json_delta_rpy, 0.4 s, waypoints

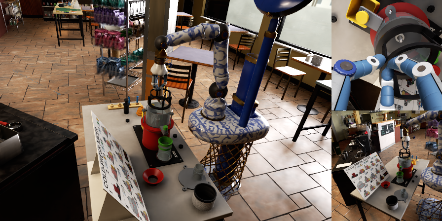R 434 -41 353, 0 -4 -100, 0 100 -4, 0, tips 0 -10 146, 5 4 146, -5 4 146. Base. Camera 834 1052 878, -34 -80 -50, -94 34 9

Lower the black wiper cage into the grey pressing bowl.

{"arm": {"position": {"x": 0.2, "y": 1.1, "z": -51.5}, "rotation": {"roll": -2.4, "pitch": 0.3, "yaw": 0.9}, "grip": 0.07, "thumb": {"thumb_x": 0.0, "thumb_y": 16.1, "thumb_z": -9.1}, "index": {"index_x": -19.6, "index_y": -11.9, "index_z": -14.9}, "middle": {"middle_x": 19.7, "middle_y": -12.4, "middle_z": -14.9}}, "base": {"forward": 0.1, "left": -0.1, "turn_left": 0.0}}
